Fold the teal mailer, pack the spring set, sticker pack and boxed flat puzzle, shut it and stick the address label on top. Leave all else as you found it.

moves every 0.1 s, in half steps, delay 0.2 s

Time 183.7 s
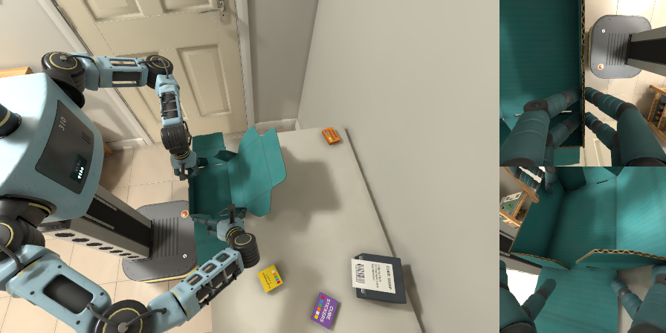C561 R462704311460568561591529528112t518409615i519585620m481546631r481456631e430633235 L430700354491600499401491487000t518506630i519493630m481494630r481506630e407646425

R462508505503508467500i500490506m500498500e463490457
R469508512502516480500i500491506m500501500e475492471
R478510518501520490500i500492505
R485514516500518497500i500495503
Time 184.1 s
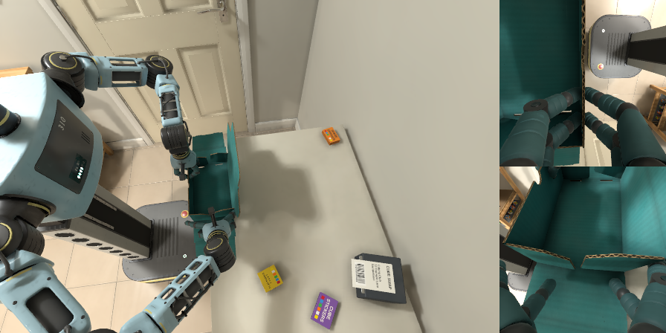C561 R456706310479574564596504526112t518409615i519582623m481543631r481456631e423629224 L430700354491600499401491487000t518506630i519493630m481494630r481506630e407646425

R489520512i500497502
R493520507i500499500
Ri500499500
R496514504499498501500i500499500
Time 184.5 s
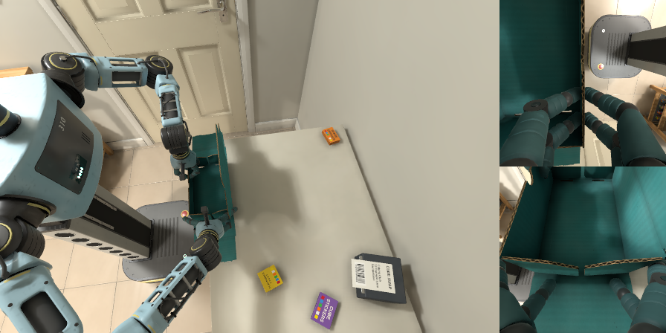C561 R454707312490574567599499515112t518409615i519583622m481544631r481456631e420629222 L430699354491600499401491487000t518506630i519493630m481494630r481506630e408646425

Ri500497502r500499501
Ri500495504
R496514502i500492506m500500501
Rr500500502
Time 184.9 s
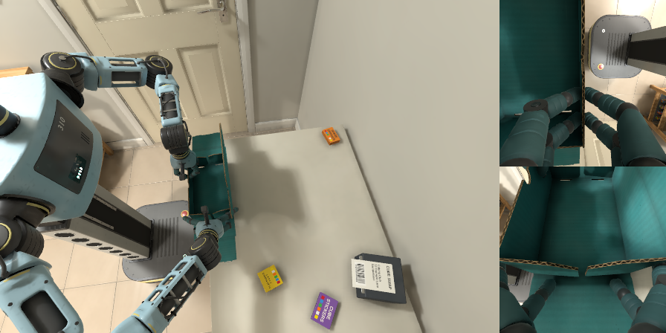C561 R454708312490574566599500515112t518409615i519585620m481544631r481456631e421629222 L430699354491600499401491487000t518506630i519493630m481494630r481506630e408646425

Rt500502502i500491506r500501502
R494514503i500490507m500502502
Ri500489506m500502501
Ri500491505
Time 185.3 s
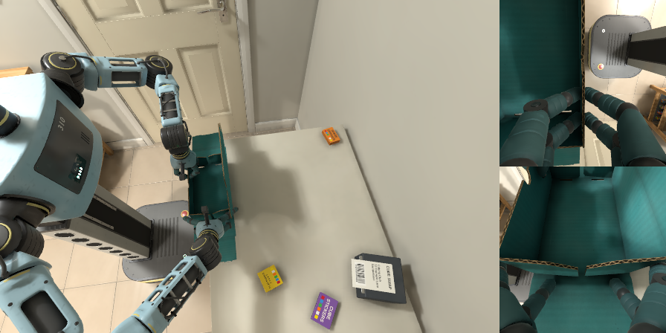C561 R454708312490574566599500515112t518410616i519584622m481544631r481456632e421629222 L430699354491600499401491487000t518506630i519493630m481494630r481506630e408646425

Ri500494504m500503499r500501500
Ri500495503m500503498r500500499
hold
hold
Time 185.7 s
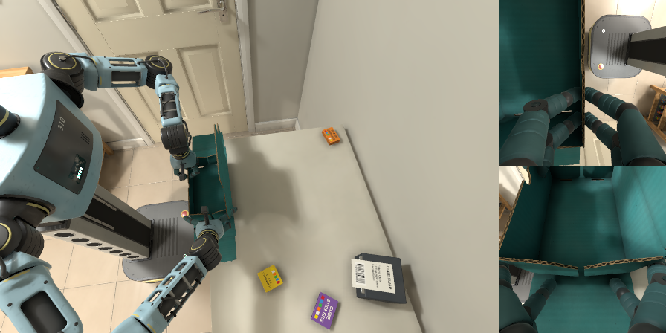C561 R454708312490574566599500515112t518411617i519582623m481544632r481456632e421629222 L430699354491600499401491487000t518506630i519493630m481494630r481506630e408646425

Ri500501500m500500501
Rr500499501
Ri500499501m500500502r500499502
Ri500499500m500499502r500501502
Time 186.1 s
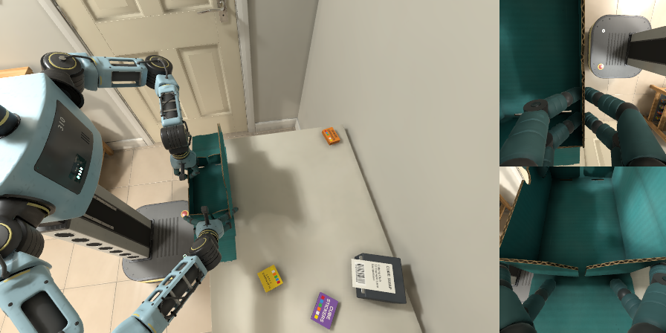C561 R454708312490574567599500515112t518411617i519586620m481544631r481456630e421629222 L430699354491600499401491487000t518506630i519493630m481494630r481506630e408646425

Ri500501499
Ri500501499m500500501
hold
hold
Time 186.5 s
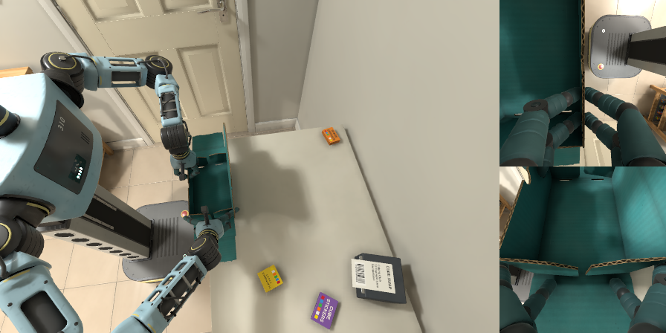C561 R454708312490574566599500515112t518411617i519588618m481544632r481456632e421629222 L430699354491600499401491487000t518506630i519493630m481494630r481506630e408646425

hold
hold
R496508504
R496502504
R493500504
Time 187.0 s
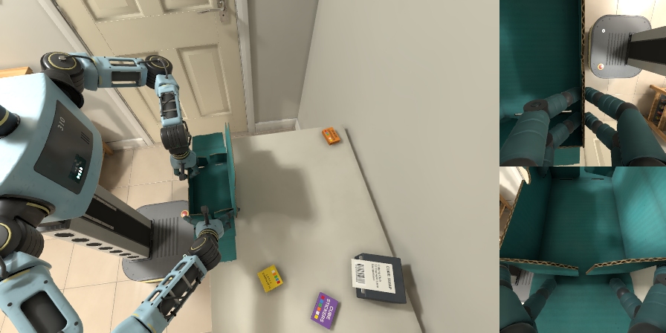C561 R454708312490574566599500515112t518411617i519590617m481544632r481456632e421629222 L430699354491600499401491487000t518506630i519493630m481494630r481506630e408646425

R492498506m500500499r500499499
R492500506m500500498r500498498
R493504504m500502498r500499499
R494510503m500500498
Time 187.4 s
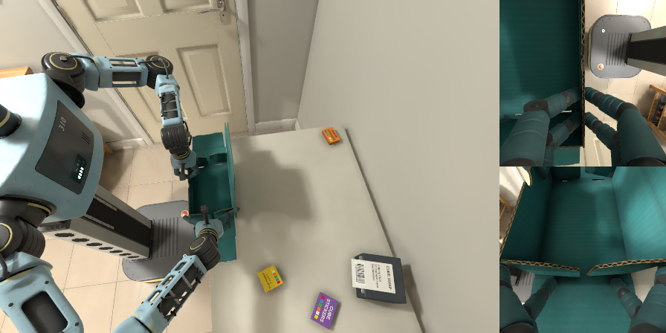C561 R454707313490574566599500515112t518411617i519591616m481545632r481456632e421629222 L430700354491600499401491487000t518506630i519493630m481494630r481506630e408646425

R494516503m500499500
Rm500498501
Rm500497502
Rm500495503r500501501
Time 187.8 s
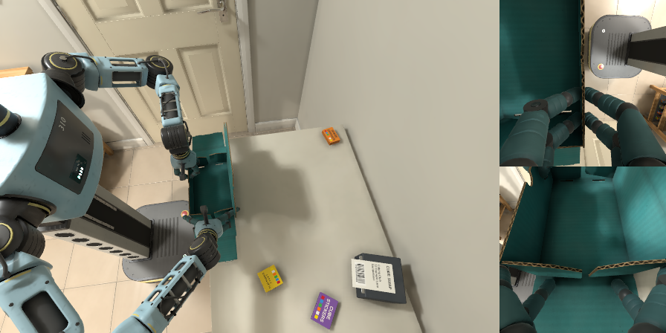C561 R454708313490574567599500515112t518411617i519592615m481545630r481455631e420629222 L430700354491600499401491486000t518506630i519493630m481494630r481506630e408646425

hold
hold
Rm500494502 Lt500480489r501469478
hold
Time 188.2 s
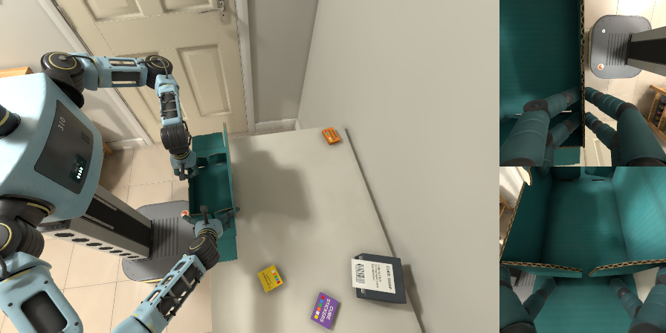C561 R454708313490574567599500515112t518411617i519591616m481545632r481455631e421629222 L430699353491600499401491486000t518506630i519493630m481494630r481506630e408646425

R496512502
R494504503
R494500503
R495498506m500501498r500501500
Rm500505497
R495502506
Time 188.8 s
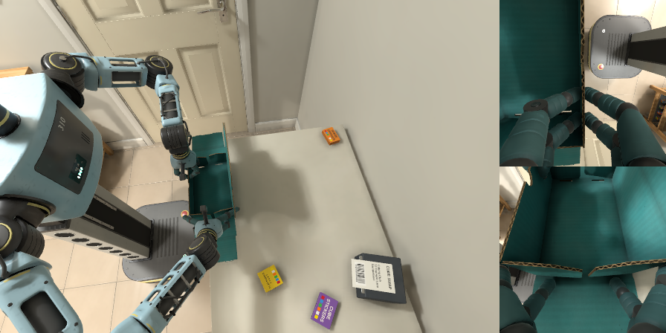C561 R454707313491574566599499515112t518411617i519591616m481544633r481455631e420629222 L430699354491600499401491486000t518506630i519493630m481494630r481506630e408646425

R495508506m500501498
R496516504m500498500
R496516504m500497501
Rm500495502
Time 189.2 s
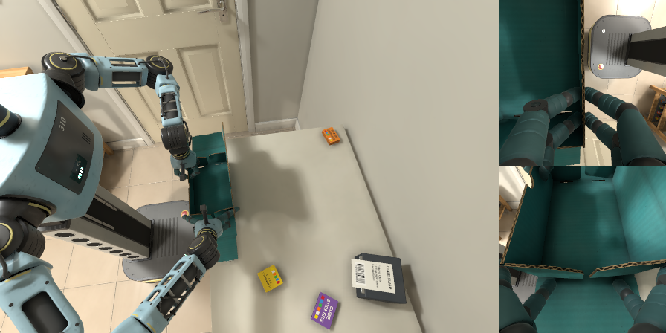C561 R453707313490574567599500515112t518411617i519592615m481548630r481456631e420629222 L430700354491600499401491486000t518506630i519493630m481494630r481507630e407646425

R499498501500500500500m500493502 L499500501500500500500
hold
Rm500491502
Rm500492501
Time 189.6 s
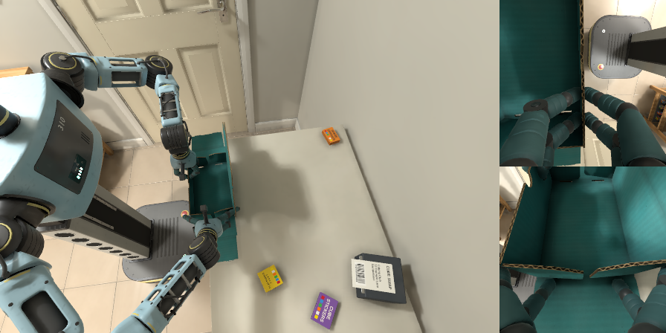C561 R453708313490574567599500514112t518411617i519593615m481547631r481456631e421629222 L430699353491600499401491486000t518506630i519493630m481494630r481507630e408646425

hold
R494502503
R493504504497496500500 L500500500499502499500
R492508506496494502500
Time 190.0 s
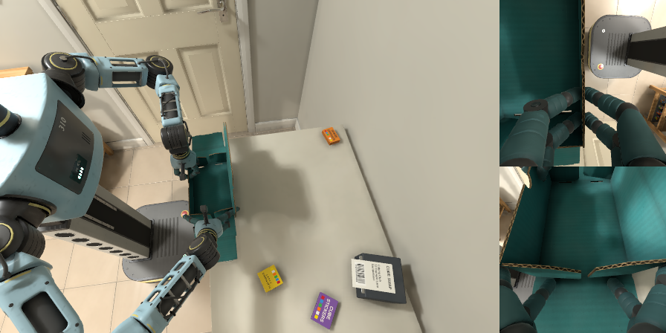C561 R454707313491573567599500514112t518411617i519591616m481540632r481456631e420629222 L430700354491600499401491486000t518506630i519493630m481494630r481506630e407646426

R492516506
R492520506m500506498 L499502499
R493520504m500507498
Rm500507498r500499500
